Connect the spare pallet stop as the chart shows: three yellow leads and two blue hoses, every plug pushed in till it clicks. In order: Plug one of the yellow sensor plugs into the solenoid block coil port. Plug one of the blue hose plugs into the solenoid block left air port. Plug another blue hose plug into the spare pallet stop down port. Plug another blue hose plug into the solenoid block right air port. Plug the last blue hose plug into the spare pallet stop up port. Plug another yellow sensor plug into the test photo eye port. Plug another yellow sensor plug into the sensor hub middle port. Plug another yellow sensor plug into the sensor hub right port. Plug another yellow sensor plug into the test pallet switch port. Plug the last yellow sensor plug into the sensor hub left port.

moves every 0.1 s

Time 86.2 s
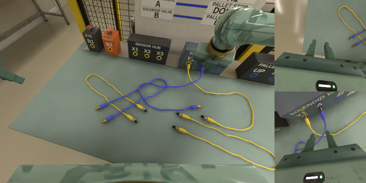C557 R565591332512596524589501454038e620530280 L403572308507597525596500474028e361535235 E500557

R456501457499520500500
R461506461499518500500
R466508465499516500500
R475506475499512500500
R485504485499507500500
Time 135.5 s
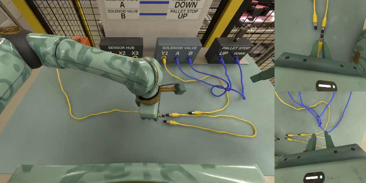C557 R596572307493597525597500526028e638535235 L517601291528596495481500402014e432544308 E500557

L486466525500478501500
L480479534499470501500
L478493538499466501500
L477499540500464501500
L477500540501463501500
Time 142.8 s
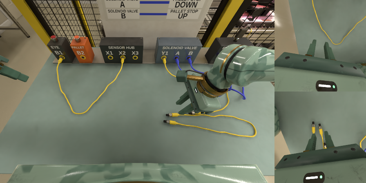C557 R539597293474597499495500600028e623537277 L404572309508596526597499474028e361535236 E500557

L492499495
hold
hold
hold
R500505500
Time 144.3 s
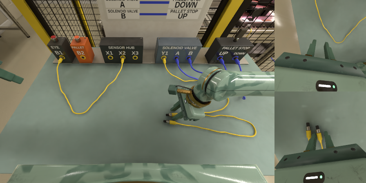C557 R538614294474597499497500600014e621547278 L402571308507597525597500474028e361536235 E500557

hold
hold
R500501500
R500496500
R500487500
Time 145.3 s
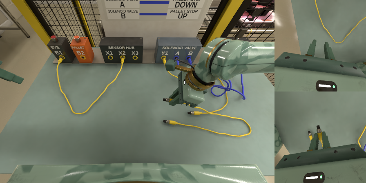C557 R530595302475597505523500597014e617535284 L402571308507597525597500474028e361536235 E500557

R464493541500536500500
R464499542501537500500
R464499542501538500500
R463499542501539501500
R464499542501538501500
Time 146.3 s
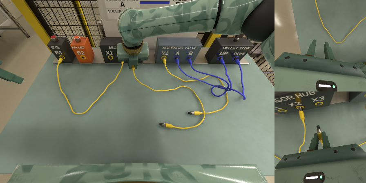C557 R495597346499597525600500505014e564525308 L402571308507597525597500474028e361536235 E500557

R493519527501509500500
R498518520
R500513513
R501507506
hold
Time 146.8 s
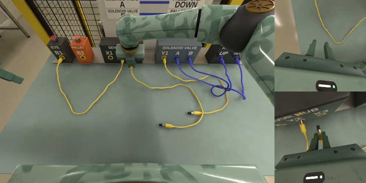C557 R493604353500597526600500500014e556532308 L402571308507597525597500474028e361536235 E500557

hold
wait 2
R504500502
R508500505
R509500507
R508500508
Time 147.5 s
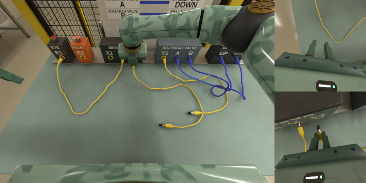C557 R496604355500597526600500500014e558533309 L402571308507597525597500474028e361536235 E500557

R506500508
R504499507
R502499506
R501499507
R500500507
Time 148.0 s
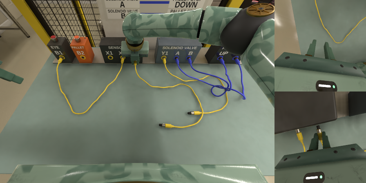C557 R498604360500597526600499500014e558534309 L402571308507597525597500474028e361536235 E500557

R500500507
R501500508
R501500509501500501500
R501500509 L500500500
R501500509
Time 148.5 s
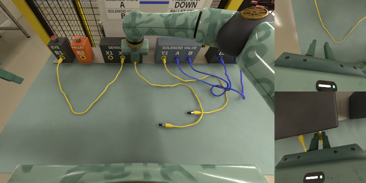C557 R498604362500597525600500500014e556535309 L402571308507597525597500474028e361536235 E500557

R501500509
hold
hold
hold
R501500503
R501500500501500500514
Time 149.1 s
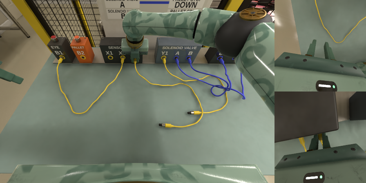C557 R498604363500597525600500500014e556536309 L402571308507597525597500474028e361536235 E500557

hold
hold
hold
R500498499 L500499498
R500493498 L500499493
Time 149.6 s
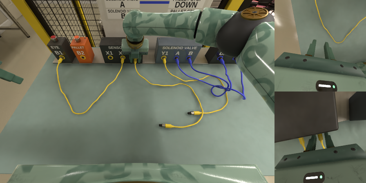C557 R498604363500597526600500500028e557535309 L402571307507597525597500474028e361536234 E500557

R502485495 L500499485
R510475490 L500499473
R519468484500498500500 L501499466
R534470478500497500500 L501499470e503515477
R546477473499497500500 L500499480e502511485
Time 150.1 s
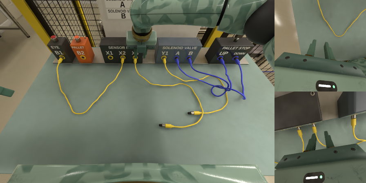C557 R506591356499596527600500502028e570526308 L402571294507596526597500474028e362542223 E500557

R552481471499496500500 L501500490
R553481471499496499500
R554481471499496499500 L500500499
R553483471499496499500
R554485470499496500500
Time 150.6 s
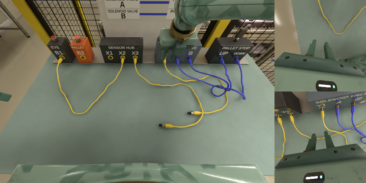C557 R534581341497596527600500510028e601519295 L402571292507597525597500474028e362543221 E500557

R554486470499496500500
R555488470499496499500
R555490470499496499500
R555492470499496499500
R555493469499496499500
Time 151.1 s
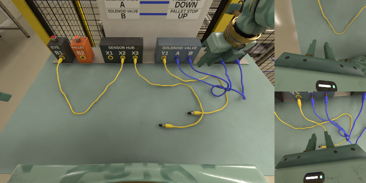C557 R564575325495596526598500517028e626522270 L402571292507597525597500474028e362543221 E500557

R555494469499496500500
R554495471499496500500
R551496473499496499500
R543497476500496499500
R531497483
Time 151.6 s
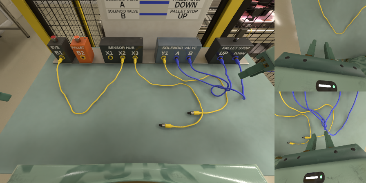C557 R591572310493596526597500525028e638533240 L402571292507597525597500474028e362543221 E500557

R519498489499499499500
R510500495
hold
hold
R500499500500500500500
B500500499
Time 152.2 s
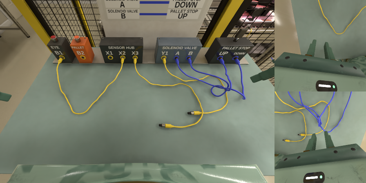C557 R596572307493597525597500526028e638536235 L402571292507597525597500474028e362543221 E500557

B500500491
R500500499 B500500477
B500500462
B500500449
B500499439
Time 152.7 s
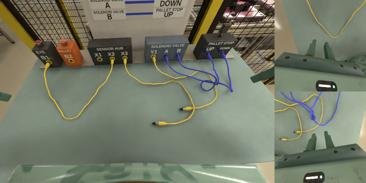C557 R596572307494597525597500526028e638536235 L402571292507597525597500474028e362543221 E500557

B500499433
B500500431
B500500433
B500499438
B500499449
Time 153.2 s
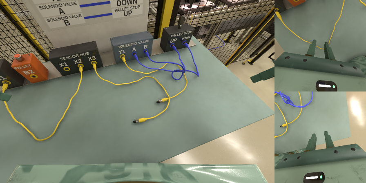C557 R596572307493597525597500526028e639536234 L402571292507597525597500474028e362543221 E500557

B500500462
B500500477
hold
hold
hold
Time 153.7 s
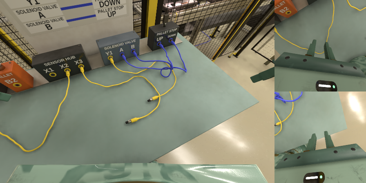C557 R596572307493597525597500526028e638536234 L402571292507597525597500474028e362543221 E500557

hold
L500500500
L500500502
L499500505501499501500
L499501507503498502500
L499502510504498502500
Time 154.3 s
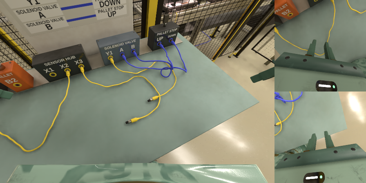C557 R596572307493597525597500526028e638536234 L402572294505596528597502476028e362542222 E500557

L499502513504498502500
L499502517505498503500
L499502520506498503500
L500502522508498504500
L500502524509498504500
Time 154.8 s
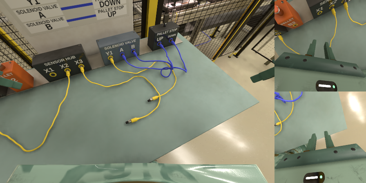C557 R596572307493597525597500526028e638536235 L401573305497593538598511481028e361540227 E500557

L502502527511499504500
L504501530512501504500
L506500532513502504500
L509500534515504504500
L514500534516506504500
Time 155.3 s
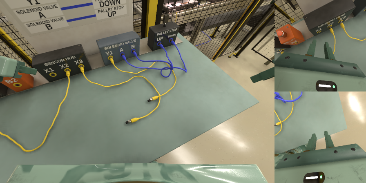C557 R596572307493597525597500526028e638536235 L405574323492581558596523481028e361536236 E500557

L519498535516508504500
L524498534517510503500
L530498532517513503500
L538498529518517502500
L545498524517520502500
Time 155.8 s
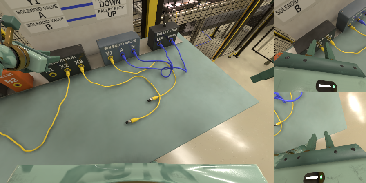C557 R596572307493597525597500526028e638536235 L420573340505559580588536468028e363534248 E500557

L554498519517523501500
L566492514519528500500
L581476508522536500500
L592461497525542500500e514498532
L596456483526546501500
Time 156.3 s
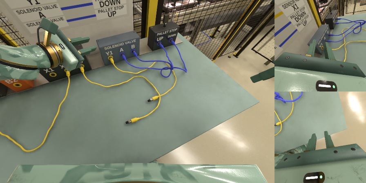C557 R596572307494597525597500526028e638536235 L462562345556527578556557440028e369535264 E500557

L593460466527548503500
L584468452527548505500
L574479440526548507500
L562490432526548509500
L548501428525548510500e526497529
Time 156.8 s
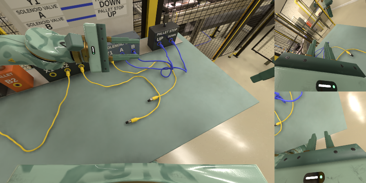C557 R596572307494597525597500526028e638536235 L503550316598515515493588454028e380532282 E500557

L534511428525547512500e528501528
L520521433524544514500e528500526
L508527442523542515500e529498524
L498531451523540516500e531498522
L491532462522537516500e531498520
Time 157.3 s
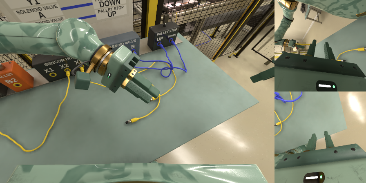C557 R596572307493597525597500526028e638536235 L510564285576549457454587517028e395532295 E500557

L486533473521535517500e532497519
L483531483520532518500e532497517
L482527492520528518500e532497515
L482522499519524518500e532498513
L483517505517521517500e531498511
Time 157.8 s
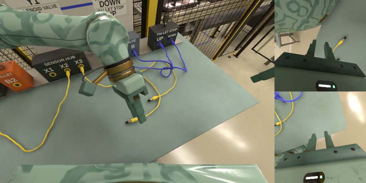C557 R596572307494597525597500526028e638536234 L501579279529583452453555568028e412531304 E500557

L486513509516518516500e529497509
L488509511516516516500e529498508
L490505511514513515500e527497506
L493502511513510513500e523498505
L495499510512509512500e523498504
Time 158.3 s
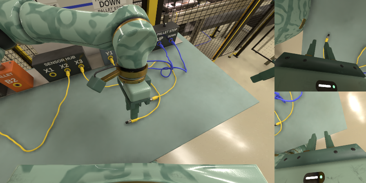C557 R596572307493597525597500526028e638535235 L496583285495596473462523589028e426530307 E500557

L496498509510507510500e520499503
L498497507509505509500e518498502
L499496506508504508500e515499502
L500496505506503506500e513500501
L500497503505502505500e512498500
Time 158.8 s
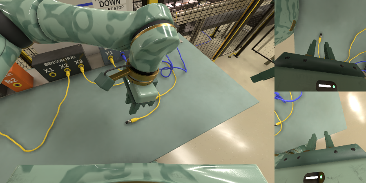C557 R596572307493597525597500526028e638536235 L495581289479597487467505594028e435530308 E500557

L500497502504501504500e509499500
L500497501503500503500
L500499500502500501500
hold
hold
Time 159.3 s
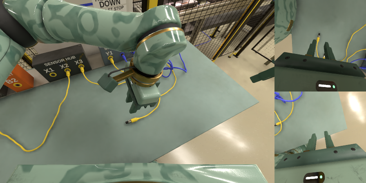C557 R596572307493597525597500526028e638536235 L495581289476597491467500594028e438529308 E500557

hold
L500505500
L501513499
L501525499e503520501
L502536499e503527501
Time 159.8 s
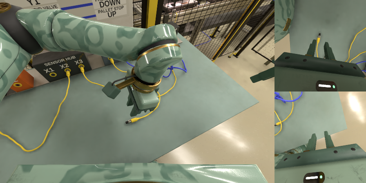C557 R596572307493597525597500526028e638536235 L495589289476597491467500594028e438533309 E500557

L503544498e504530500
L503546498e504531498
L502541498e503527497
L501532499e501521498
L500522500
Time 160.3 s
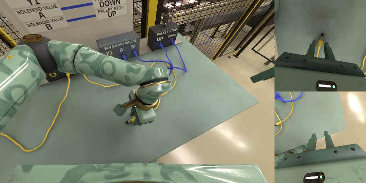C557 R596572307493597525597500526028e638535234 L496610288475596491467500594028e440548308 E500557

L500514500
L500507500
L500502499500500500472
hold
hold
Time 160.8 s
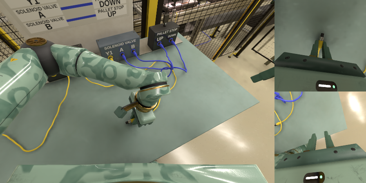C557 R596572307493597525597500526028e638536234 L496613289475596491467500594013e440550307 E500557

hold
L500499499
L500494499
L500486500
L499473500
L495463502500501500500
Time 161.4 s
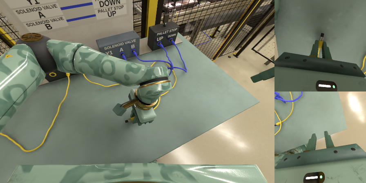C557 R596572307493597525597500526028e638536234 L496607288476597491467500594013e440546308 E500557

L482461508500506500500
L467467514500510501500
L454480519500513501500e454476495
L448493523499515500500
L445499524499516500500
